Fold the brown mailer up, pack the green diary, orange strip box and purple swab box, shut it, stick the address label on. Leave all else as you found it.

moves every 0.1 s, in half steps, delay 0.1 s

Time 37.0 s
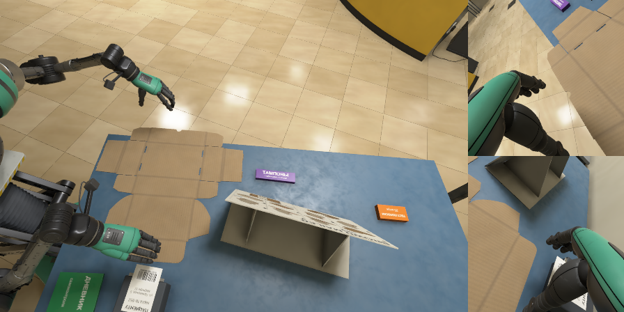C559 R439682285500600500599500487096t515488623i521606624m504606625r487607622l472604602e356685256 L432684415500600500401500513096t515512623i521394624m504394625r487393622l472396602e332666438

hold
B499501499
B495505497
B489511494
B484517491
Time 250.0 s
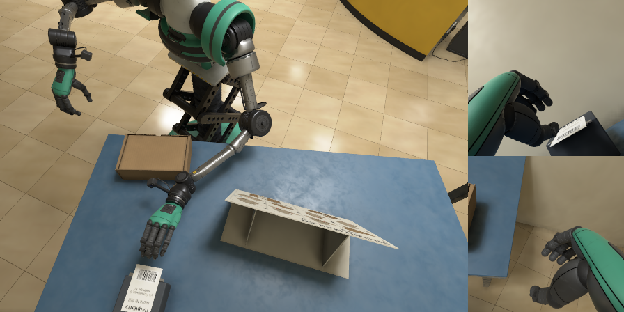C559 R369675405516599500457507410050t515515625i521579625m504580625r488580622l472582609e349639508 L449683281474542413512591541026t515474625i521433625m504433625r488432622l472431610e526678391

L500502500
L499518491500498500500
L499540482
L498548478500498500500
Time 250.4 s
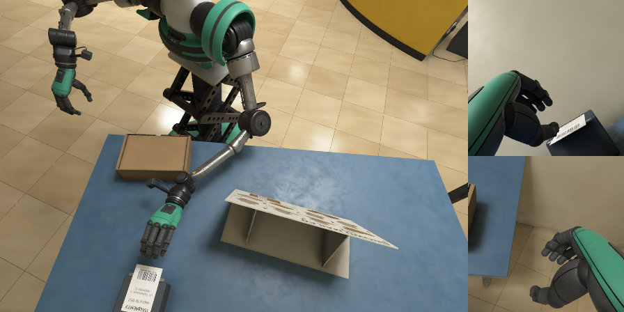C559 R369675405516599500457507410050t515515625i521579625m504580625r488580622l472582609e349639508 L449685280476542413511591541026t515474625i521433625m504433625r488432622l472431610e523678390

L498544478500496500500
L497530475
L496518473
L495510470
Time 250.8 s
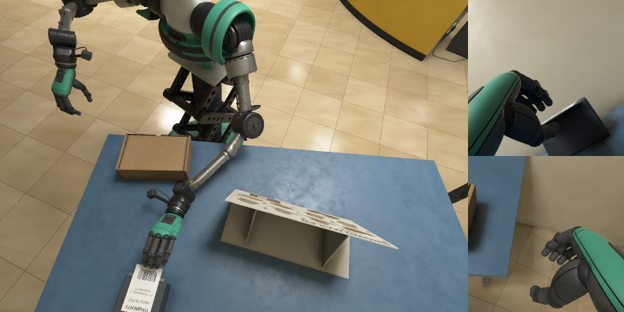C559 R369675405516599500457507410050t515515625i521579625m504580625r488580622l472582609e349639508 L448693274477542412511591541026t515474625i521433625m504433625r488432622l472431610e517678388

L496506473
L497502481
hold
hold
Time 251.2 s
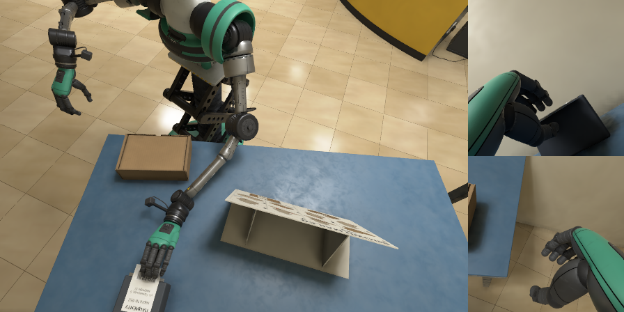C559 R369675405516599500457507410050t515515625i521579625m504580625r488580622l472582609e349639508 L447695269477542412511591541026t515474625i521433625m504433625r488432622l472431610e513676385

hold
hold
hold
L502500501
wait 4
L500498496
L497498490
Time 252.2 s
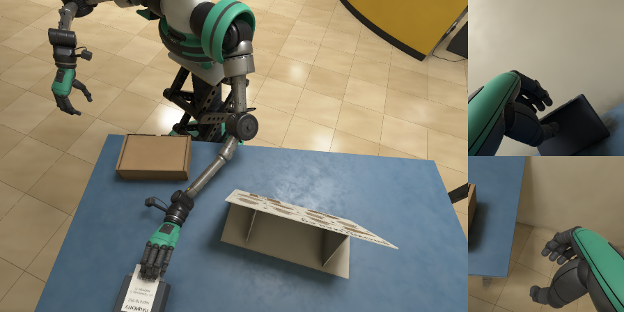C559 R369675405516599500457507410050t515515625i521579625m504580625r488580622l472582609e349639508 L448695270477542412511591541026t515474625i521433625m504433625r488432622l472431610e513676385

L496498488
L498498488
L498500488
L498498488
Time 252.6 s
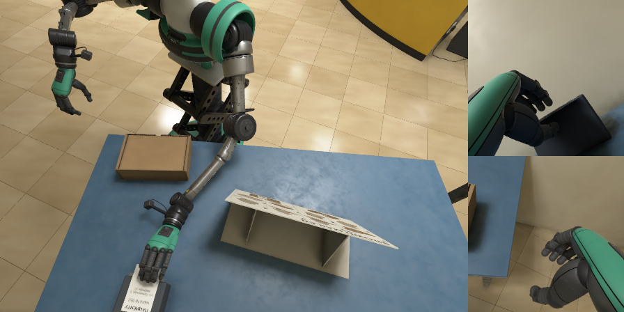C559 R369675405516599500457507410050t515515625i521579625m504580625r488580622l472582609e349639508 L447695267477542412511591541026t515474625i521433625m504433625r488432622l472431610e511675383

L498500488
L498498488
L498498488
L500500500
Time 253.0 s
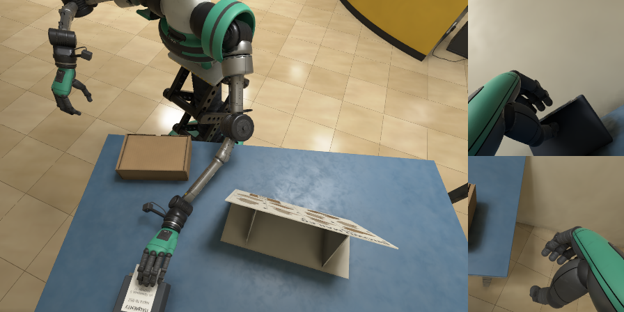C559 R369675405516599500457507410050t515515625i521579625m504580625r488580622l472582609e349639508 L447694265477542412511591541027t514475625i521433625m504433625r488432622l472431610e509673382

Lt501498499
hold
hold
hold
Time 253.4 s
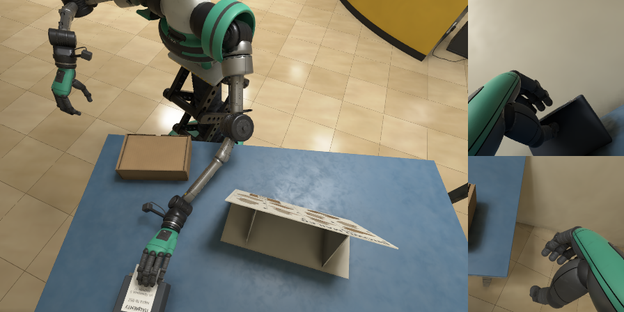C559 R369675404516599500457507410050t515515625i521579625m504580625r488580622l472582609e349639508 L446695265477543412511590541026t515474624i521433625m504433625r488432622l472431610e509674382

Lt500499500
hold
L500500496499502502500
L499500491
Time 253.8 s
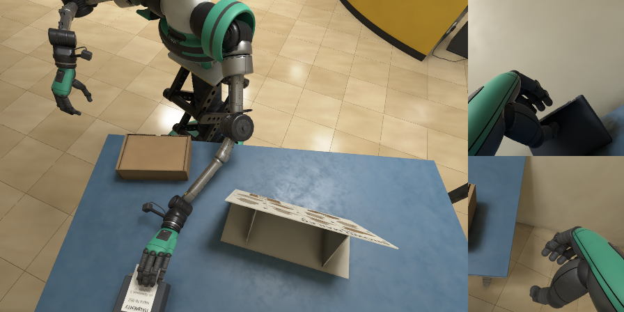C559 R369675405516599500457507410050t515515625i521579625m504580625r488580622l472582609e349639508 L446695265477542412511591541027t515474624i521433625m504433625r488432622l472431610e509674382

L500500500500500500500
hold
L500502500
hold
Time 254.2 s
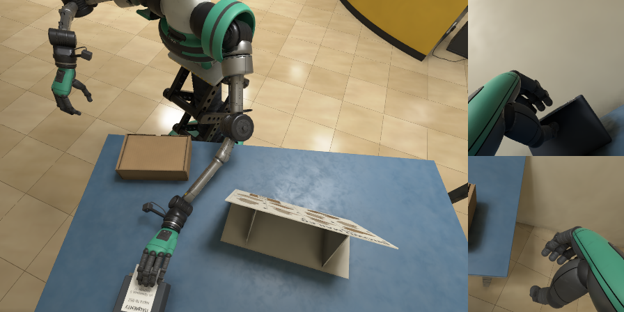C559 R369675405516599500457507410050t515515625i521579625m504580625r488580622l472582609e349639508 L446695265477542412511591541026t515474624i521433625m504433625r488432622l472431610e509674382

hold
hold
L502500505t500497500i500503500m500503500r500504500l501504500
L503500510t500496500i500504500m500505500r500505500l501506500
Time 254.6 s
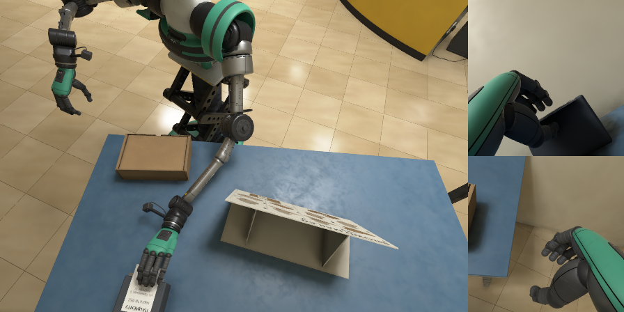C559 R369675405516599500457507410050t515515625i521579625m504580625r488580622l472582609e349639508 L447695265477542412511591541025t515473624i521433625m504434625r488433622l472432610e510674382

L503500514t500496500i500504500m500505500r500505500l500506500
L501498513t500496500i500505500m500505500r500506500l500506500
L501498509t500497500i500505500m500505500r500506500l500506500
Lt500497500i500505500m500505500r500506500l500506500
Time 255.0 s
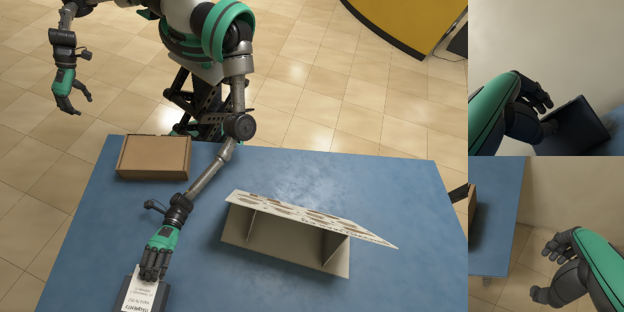C559 R369675405516599500457507410050t515515625i521579625m504580625r488580622l472582609e349639508 L447695268477542412511591541013t515468624i521439625m504440625r488441622l472440610e512675384

Lt500496500i500505500m500505500r500506500l500506500
Lt500496500i500505500m500505500r500506500l500505499
Lt500496500i500505500m500501500
Lt500496500i500506500r500501499l500502500
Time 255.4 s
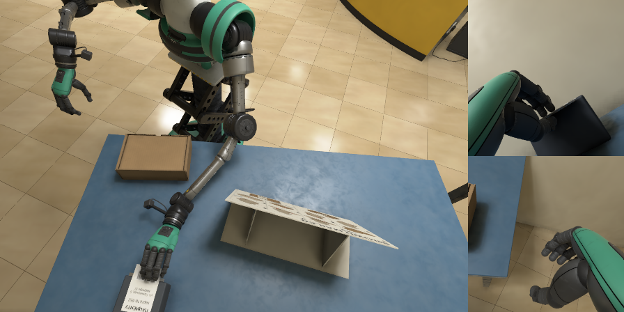C559 R369675405516599500457507410050t515515625i521579625m504580625r488580622l472582609e349639508 L447694268477542412511591541004t515464624i521445626m504445626r487447623l472447609e512675384

Lt500496500i500501499m500499499
Lt499496500i500500499
L500502500t500497499i499505498m500502499l500503500
Lt500493497i499510497m500504499r500501500
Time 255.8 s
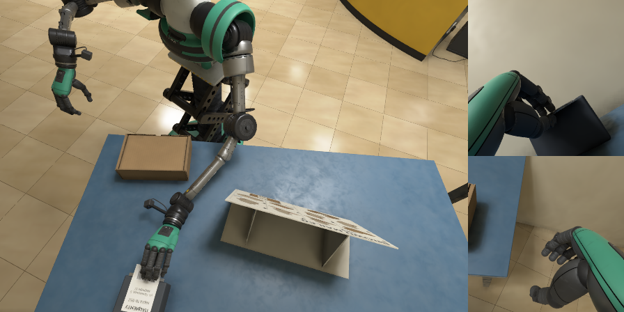C559 R369675405516599500457507410050t515515625i521579625m504580625r488580622l472582609e349639508 L447695268477542412511591541002t515461624i521444626m504444625r487446622l472448610e512675384

L501498503t501488495i499513496m500505498r500502499
L501496507
L503494514m500503499r501502499
L503490520
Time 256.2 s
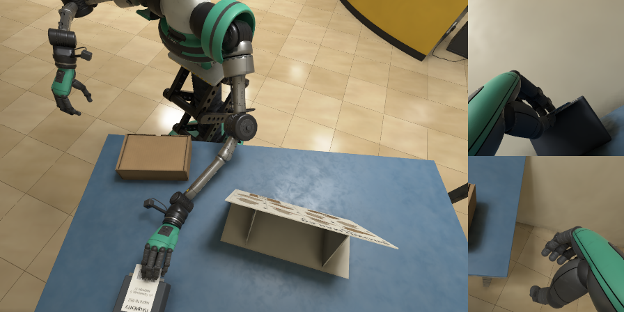C559 R369675404516599500457507410050t515515625i521579625m504580625r488580622l472582609e349639508 L447694268477542412511591541000t515459624i521446626m504446624r488447621l472450609e513676384

L505484530t501489496i499512496m500503499r500501500l500501500
L507476535
L508472533i499510496
L506470533m501504498
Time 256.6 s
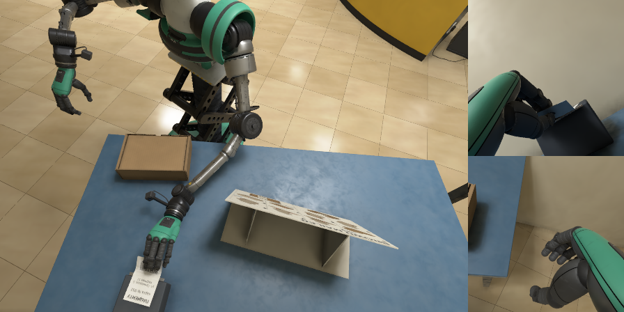C559 R369675405516599500457507410050t515515625i521579625m504580625r488580622l472582609e349639508 L448690275477542412511591541000t515459623i521449626m504446625r488448621l472451609e519678389

L507464537
L506454543
L508446551
L510442556
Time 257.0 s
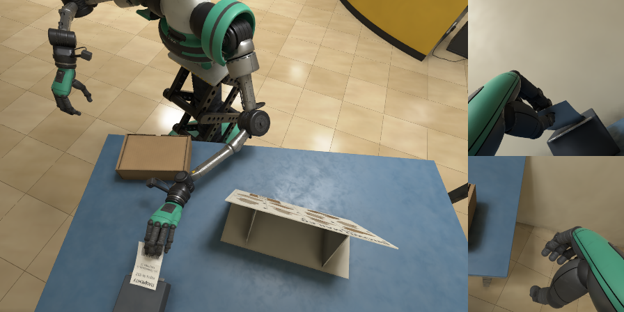C559 R369675405516599500457507410050t515515625i521579625m504580625r488580622l472582609e349639508 L449681284477542412511591541000t515459623i521449626m505446625r488448621l472451609e527679393

L509440558
L509444553e543486511
L505464535
hold
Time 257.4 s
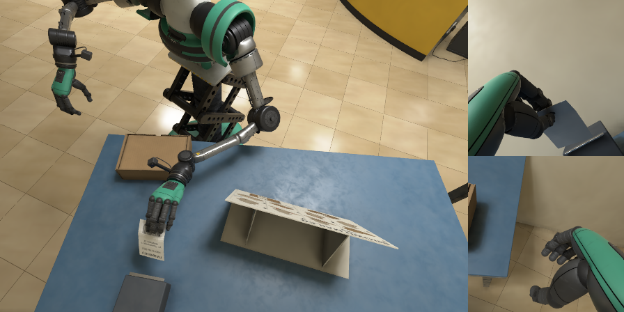C559 R369675405516599500457507410050t515515625i521579625m504580625r488580622l472582609e349638508 L451670295477542412511591541000t515459623i521449626m505446625r488448621l472451609e535677396

hold
hold
hold
hold
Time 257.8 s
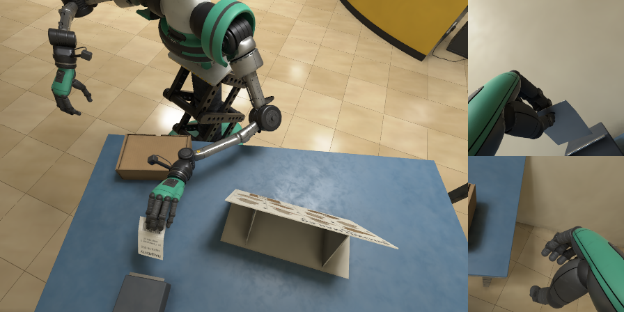C559 R369675405516599500457507410050t515515625i521579625m504580625r488580622l472582609e349639508 L451670295477542412511591541000t515459623i521449626m505446625r488448621l472451609e535677396

L502498501
L503498499
L503498499
Lt503490496i499508497r500501500
hold
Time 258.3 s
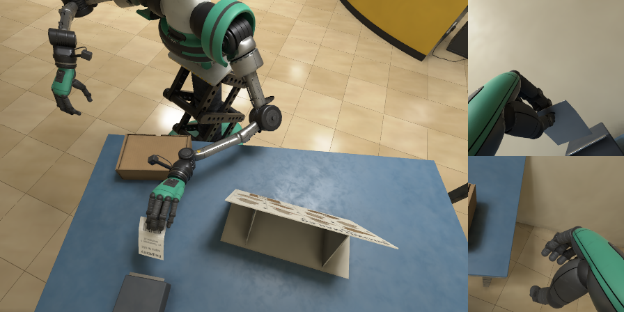C559 R369675405516599500457507410050t515515625i521579625m504580625r488580622l472582609e349639508 L451670295477542412511591541000t515459623i521449626m505446625r488448621l472451609e536677396

hold
R514496476501492498500t500505500i500494500m500494500r500494500l500496500 L490498541498498499500
R530494454502482496500t500511500i500489500m500489500r500489500l500490500 L480498582497496501500
R536492443502478496500t500512500i500488500m500488500r500488500l500489500 L477500601497496501500
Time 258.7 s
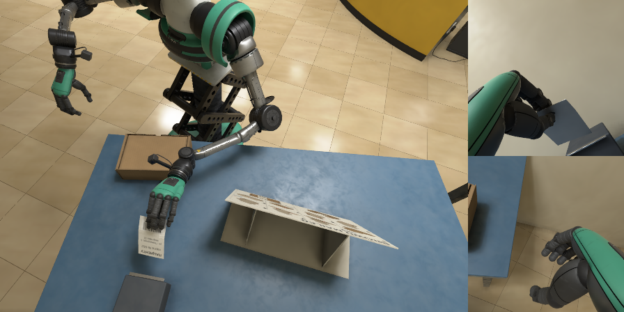C559 R371675401517599501460508408044t515517625i521576625m504576625r488577622l472579610e349639502 L450669301477542412510591540000t515459623i521448626m505446625r487449621l472451609e536679400

R536492443502478496500t500511500i500488500m500488500r500487500l500489500 L477500601498496499500e501522539
R536490443502478496500t500510500i500494500m500494500r500494500l500490500 L474500602498496499500e498522538
R536492443501480498500t500504500i500494500m500494500r500494499l500495500 L474500602497494501500e491524537
R534492443499480497500t500504500l500497500 L474500602497494501500
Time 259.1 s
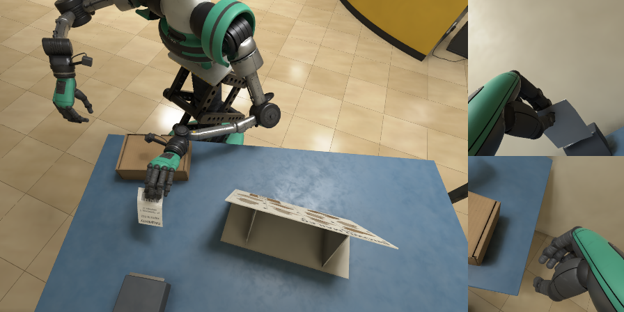C559 R379673389519598506476511403017t515531625i521563626m504563626r488564622l472565610e351640488 L445669322480540411509592539000t515459623i521448626m505446625r488449621l472451609e536684408

R534492443500480496500t500506498i500495499m500497499r500498500 L476500602498496499500
R536490443502480496500t500502500i500499500m500499500 L476498602498496499500
R536490443502478496500 L475500600498494499500
R536492443502478496500 L475500600497494501500
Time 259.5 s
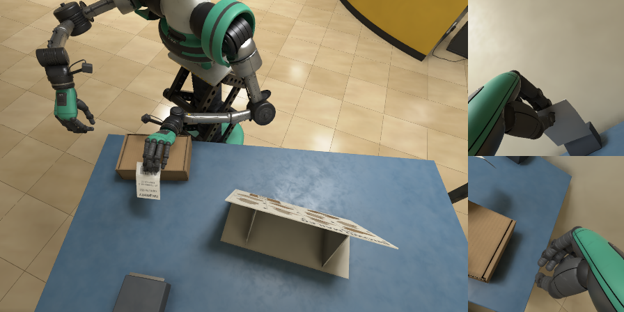C559 R386671377520597511492512401010t515535624i521559625m504560625r488561622l472563610e357640474 L440669344483539409507592538000t515459623i521448626m505446625r488449621l472451609e532689418

R534494443500480496500t500499500e533488440 L474500602497496501500
R536492443500480496500 L474500602498496499500
R536492443499480497500 L474498602498496499500
R536492443501480498500 L476500602497496501500e468514541
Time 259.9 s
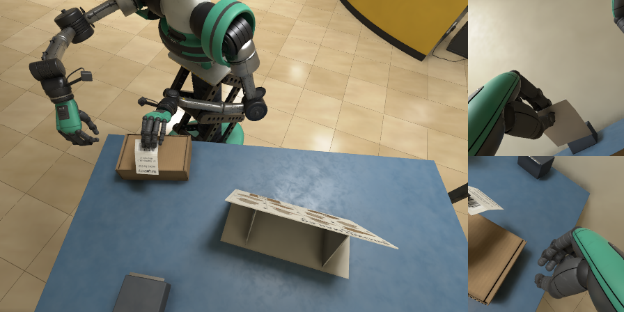C559 R394670365521597515508514401012t515533624i521560626m504560626r488561622l472563610e365637461 L435670365487538408506593537000t515459623i521448626m505447624r488449621l472451609e526693428

R532492448502480496500 L477500594497496501500
R522496468 L485500559
hold
R498500499497500501500 L498500506
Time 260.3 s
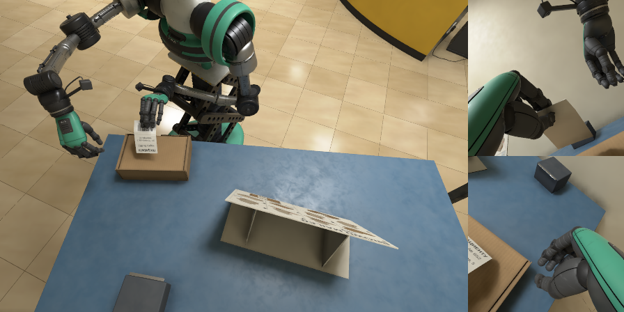C559 R400669356521596519519515403012t515533624i521560626m504560626r488561622l472563610e373635452 L431670380489537408504593536000t515459623i521448626m505447624r488449621l472451609e522694433

hold
hold
hold
hold
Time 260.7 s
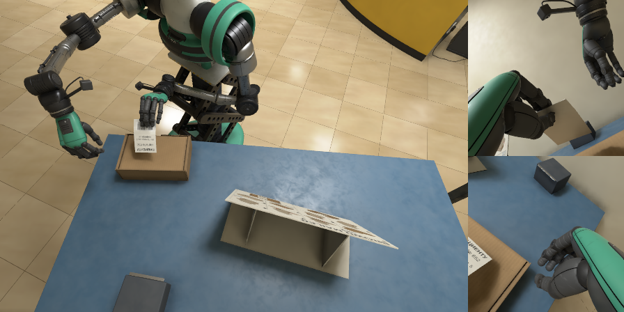C559 R399669356521596518519514403012t515533624i521560626m504560626r488561622l472563610e372635453 L431670381489536408505593536000t515459623i521448626m505447624r488449621l472451609e522694433

R502498501 L500500500
hold
hold
L500500500
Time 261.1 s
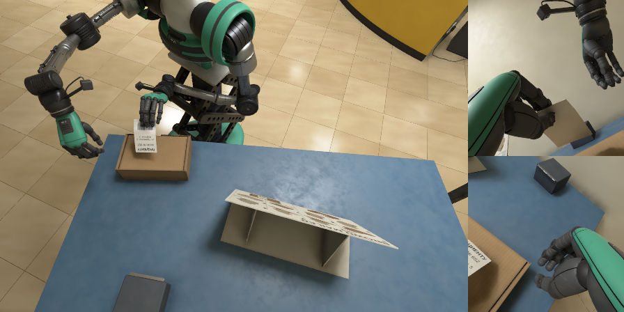C559 R399669356521596518519514403012t515533624i521560626m504560626r488561622l472563610e372635453 L431670381489536408505593536000t515459623i521448626m505447624r488449621l472451609e522694433

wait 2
R511504500 L497506481502496501500
R523510503 L493512463502492501500
R529512503 L492516460503492499500
R527510502 L494520472503494499500
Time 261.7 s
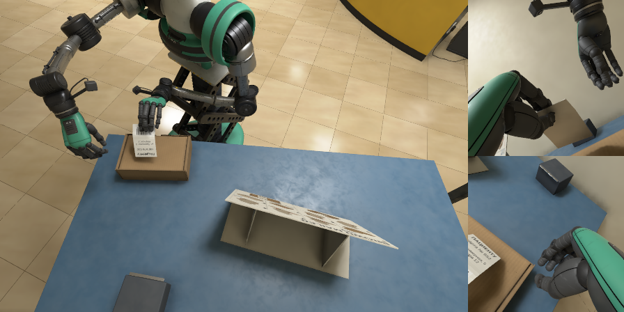C559 R402670357521596518519514403012t515533624i521560626m504560626r488561622l472563610e373636453 L430672376492537408503593537000t515459623i521448626m505447624r488449621l472451609e520695432

R527510502 L497522486500496500500
R526510504 L500524496t503491497m500504498r500501500
R528512505 L501524503
R529512503 L500524504
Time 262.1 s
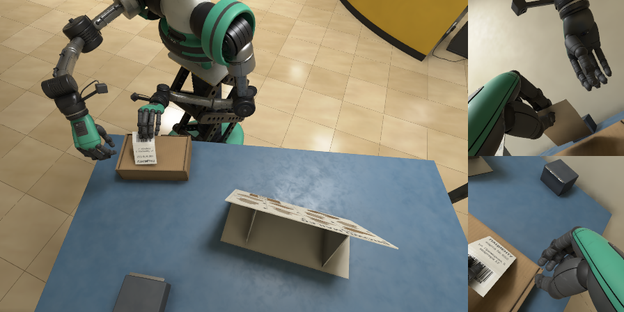C559 R409673357521596518519514403012t515533624i521560626m504560626r488561622l472563610e373638452 L430677373494537407502593537000t516459623i521449626m505447624r487450621l472451609e518695432

R527510502 L501522509
R529510503 L499520513
R531512504 L500522515
R530514506 L500522515
